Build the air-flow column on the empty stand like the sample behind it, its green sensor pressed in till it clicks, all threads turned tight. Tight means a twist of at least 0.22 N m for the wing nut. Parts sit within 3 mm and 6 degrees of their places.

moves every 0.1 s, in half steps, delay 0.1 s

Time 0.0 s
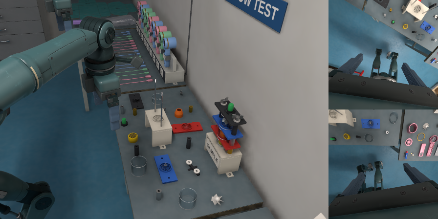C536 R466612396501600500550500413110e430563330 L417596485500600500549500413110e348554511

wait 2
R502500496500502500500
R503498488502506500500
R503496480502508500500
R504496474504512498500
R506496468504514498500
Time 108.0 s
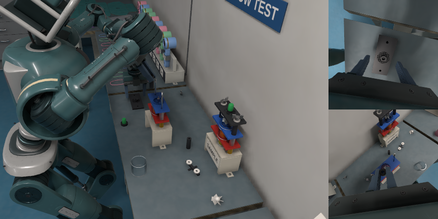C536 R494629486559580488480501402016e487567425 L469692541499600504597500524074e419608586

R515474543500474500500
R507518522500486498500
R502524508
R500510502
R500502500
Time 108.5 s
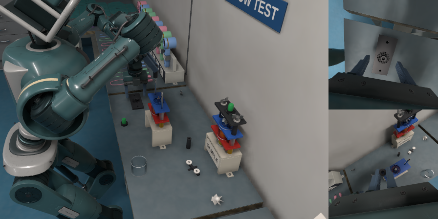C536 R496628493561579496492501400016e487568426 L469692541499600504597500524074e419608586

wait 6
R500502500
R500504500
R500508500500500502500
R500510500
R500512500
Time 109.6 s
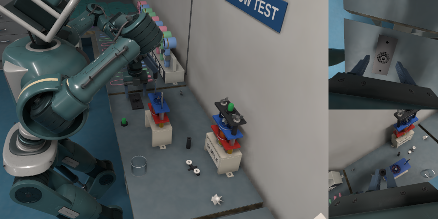C536 R496629493560580496492501400016e487569426 L469692541499600504597500524074e419608586

R500512500
R500510500
R500510500
R500510500
R500510500
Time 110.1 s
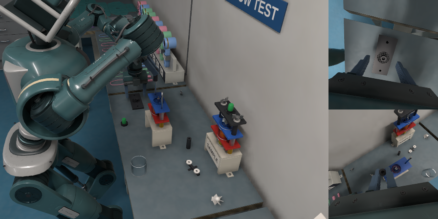C536 R496632493560580496492501400016e488570427 L469692541499600504597500524074e419608586

R500510500
R500510500
R500508500
hold
hold
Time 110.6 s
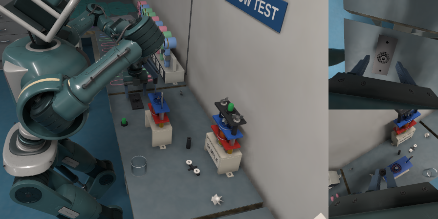C536 R496635493560580496492501400016e489571427 L469692541499600504597500524074e419608586

hold
R500514500
R500530500
R500548500
R500556500
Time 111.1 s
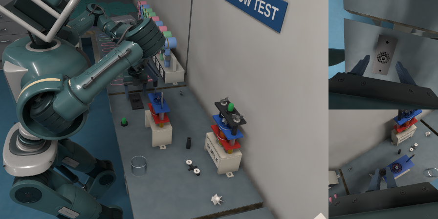C536 R496641493560580496492501400016e490574429 L469692541499600504597500524074e419608586

R498546500
R500530500
R500516500
R500508500500500500512
hold
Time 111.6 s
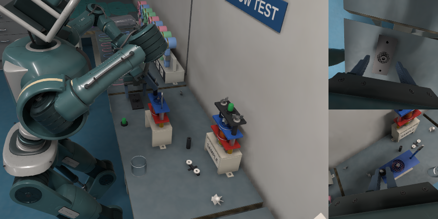C536 R496648493560580496492501400016e491577431 L469692541499600504597500524074e419608586

hold
hold
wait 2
R492490500
R484478501500500500508
R472462502
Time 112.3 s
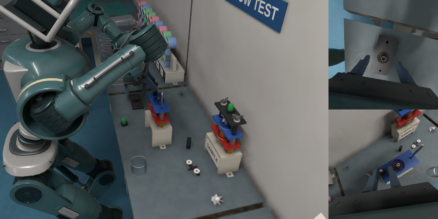C536 R496648493560580496492501400028e491577431 L469692541499600504597500524074e419608586

R468448500
R486436495500502502500
R511436483502506506500
R544468463503516514500
R569502446503522520500
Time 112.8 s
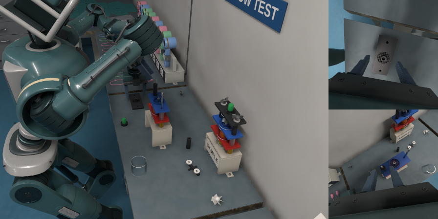C536 R491634491558581495490501400036e488570427 L469692541499600504597500524074e419608586

R576522439503526524500
R575528441505526524500e532528432
R565542448507526522500
R555556455509524521500
R548572461509524521500
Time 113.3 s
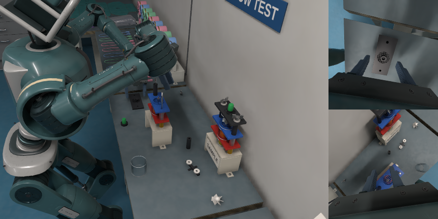C536 R510639477539591488468502405036e497577409 L469692541499600504597500524074e419608586

R540584467511526519500
R536590472513526519500
R536592472513526519500
R534592472513526519500
R532590474511524519500
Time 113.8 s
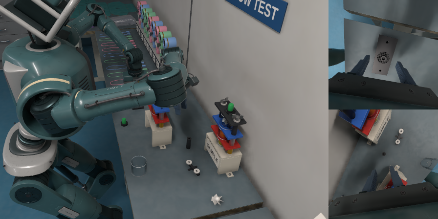C536 R522661468518598492446503416036e504594398 L469692541499600504597500524074e419608587

R531580476511522517500
R527566480509518515500
R519546487507512510500
R510528493504508506500
R504512496
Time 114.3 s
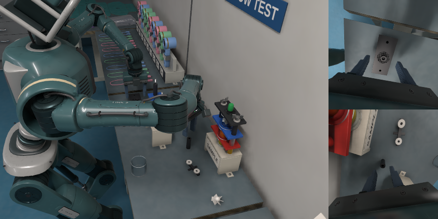C536 R529681462502600499431501428036e506607393 L469692541499600504597500524074e419608586

hold
hold
hold
R500508500e500500502
R500520500e500502504
R500532500
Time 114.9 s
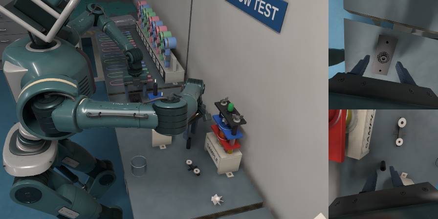C536 R530684461501600500430501429036e506609392 L469692541499600504597500524074e419608586

R500538502
R500532502
R500522500
hold
hold
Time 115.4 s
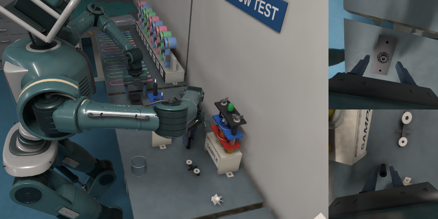C536 R530691461501600500430500429036e507612394 L469692541499600504597500524074e419608586

hold
R500500500500500500464
hold
hold
hold
hold
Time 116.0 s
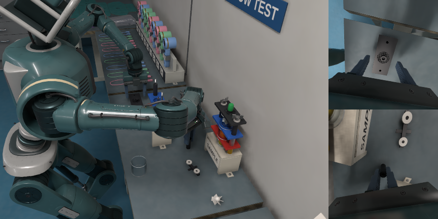C536 R530692461501600500430501429017e507612394 L469692541499600504597500524074e419608587

hold
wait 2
R500480500
R498456500
R490428505
R480408505
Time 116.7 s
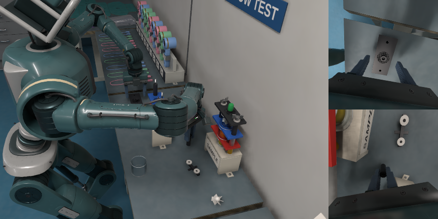C536 R529685461501600500430501429017e507610393 L469692541499600504597500524074e419608586

R476396505
R476394505
R474396508e488444497
R472396508e486444499
R470398508e486448501
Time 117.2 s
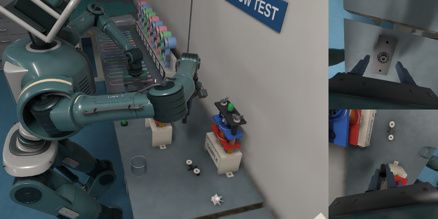C536 R523657463501600500430501429017e504597391 L469692541499600504597500524074e419608586

R465402510
R453408513
R443414516
R437418516
R435430516
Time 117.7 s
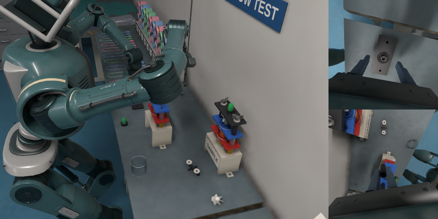C536 R508630467501600500430501429017e499581392 L469692541499600504597500524074e419608586

R453472513
R474516508e498496504
R492526502
hold
hold
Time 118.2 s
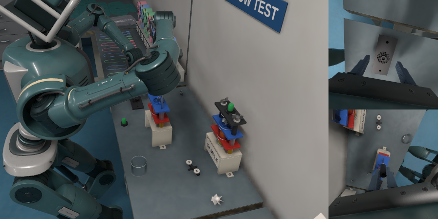C536 R502629469500600500430501429017e498579394 L469692541499600504597500524074e419608586

hold
hold
R500500500
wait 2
R500502500
R500504500
R500508500
R500510500
R500512500
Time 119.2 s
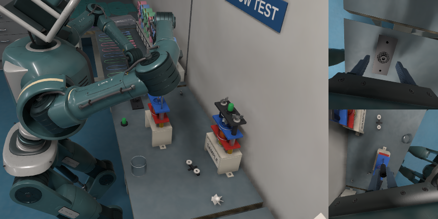C536 R502630469501600500430501429017e499580394 L469692541499600504597500524074e419608586

R500510500
R500510500
R500510500
R500510500
R500510500
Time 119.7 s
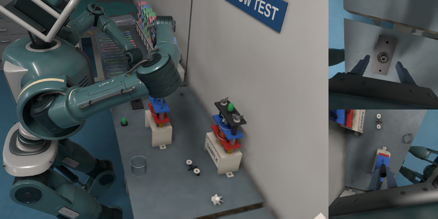C536 R502632469500600500430501429017e499581394 L469692541499600504597500524074e419608586

R500510500
R500510500
R500508500
hold
hold
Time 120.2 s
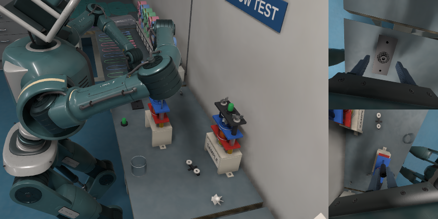C536 R502635469501600500430501429017e500582393 L469692541499600504597500524074e419608586

R500500500
hold
R500508500
R500520500
R500536500
R500552500
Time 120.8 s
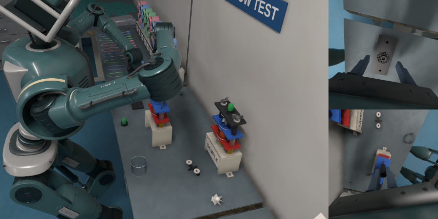C536 R502638469501600500430501429017e500583393 L469692541499600504597500524074e419608586

R500554498
R500540500
R500522500
R500510500
R500504500500500500511
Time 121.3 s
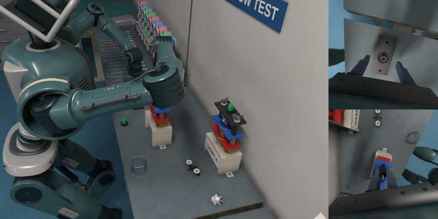C536 R502649469501600500430501429017e502588394 L469692541499600504597500524074e419608586

hold
hold
hold
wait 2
R500480500
R500458500500500500530e490476497
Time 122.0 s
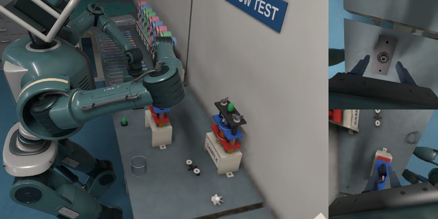C536 R502649469500600500430500429028e502588394 L469692541499600504597500524074e419608586

R502436498e486466495
R505430492
R520468469
R537516446
R546548431
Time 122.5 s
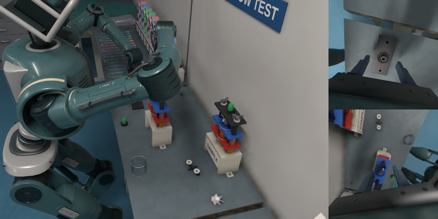C536 R503636466501600501430501429057e499583390 L469692541499600504597500524074e419608586

R550558429
R550560429
R550560427e490536440
R550560427e486532443
R550560427e485532447
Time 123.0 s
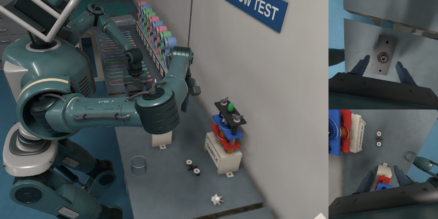C536 R517651447500600500430501429058e499593374 L469692541499600504597500524074e419608587

R550560427
R550560427
R550560427
R550558427
R550558427
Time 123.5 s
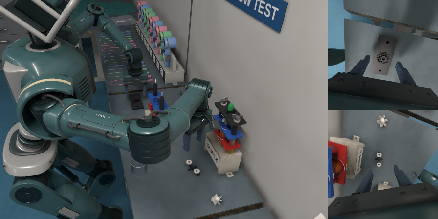C536 R530667427500600500430500429058e495602361 L469692541499600504597500524074e419608586

R550560427
R550560429e491520485
R548558429
R544550435
R537544446
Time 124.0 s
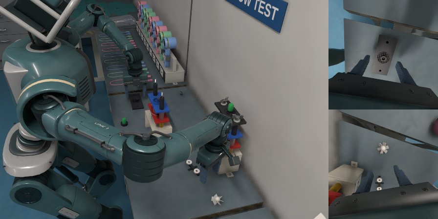C536 R544683407500600500430500429058e492609356 L469692541499600504597500524074e419608587

R526530462
R517518477
R507508490
hold
hold
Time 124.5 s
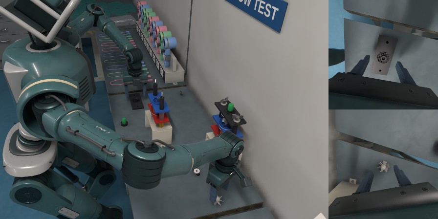C536 R550691397500600500430500429058e492613355 L469692541499600504597500524074e419608587

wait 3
R500508502
R500518502
R500530500500502500500
R500538500
R500532500
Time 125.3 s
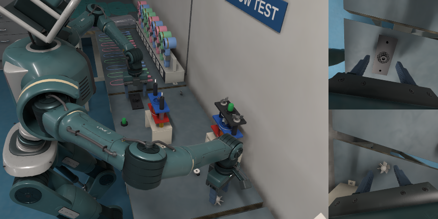C536 R550694398500600500429500429058e492615356 L469692541499600504597500524074e419608587

R500520500
R500508500
hold
hold
R500500500500500500476
hold
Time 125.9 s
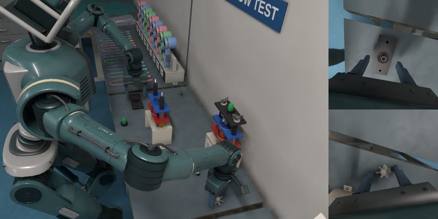C536 R550699398501600500429500429058e493617357 L469692541499600504597500524074e419608587

hold
hold
hold
hold
R500500500500500500495
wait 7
R498482500
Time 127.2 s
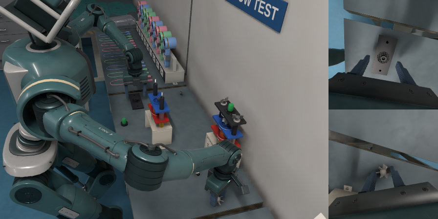C536 R550699398501600500429500429038e493617357 L469692541499600504597500524074e419608586

R496462506
R482448531
R464448560e502474504
R459448579e511470517
R461450587
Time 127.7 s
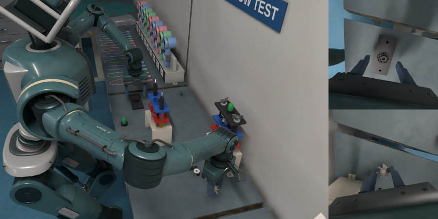C536 R546689404501600500429501429038e492612356 L469692541499600504597500524074e419608587

R465450590
R465450590
R465452588
R467452590
R467452590e521472553
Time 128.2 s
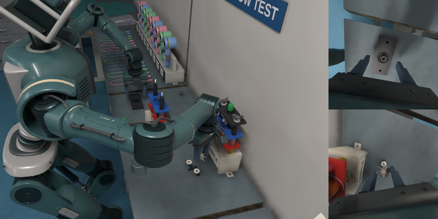C536 R536676428501600500429501429038e498606365 L469692541499600504597500524074e419608587

R465452590e520466559
R465452590
R467452590
R467450590
R467450590
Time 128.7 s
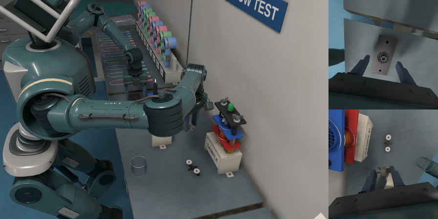C536 R527663453501600500429500429038e503598382 L469692541499600504597500524074e419608586

R467452588
R467452590
R467452590
R463454584502498500500
R456466563e489478555
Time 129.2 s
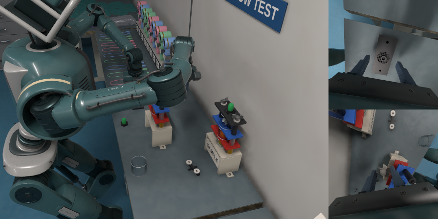C536 R517648480500600500429500429038e503591407 L469692541499600504597500524074e419608586

R448484535e490478531
R438504500500500500500
R432520472
R448520467
R467514478
